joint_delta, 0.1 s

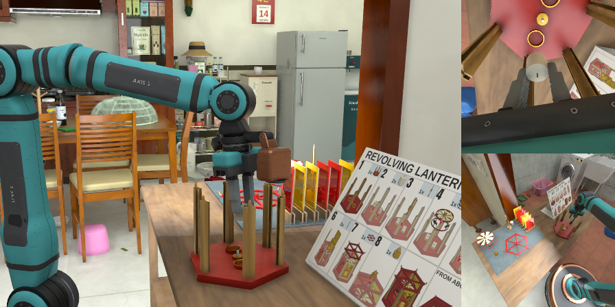R joints 35 -9 109 -4 73 30, 487 -321 158, 6 -13 -99, 90 43 0, 28. Camera 124 -1265 491, 33 92 -21, 94 -33 1

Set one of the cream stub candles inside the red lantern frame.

R501507551497441504491
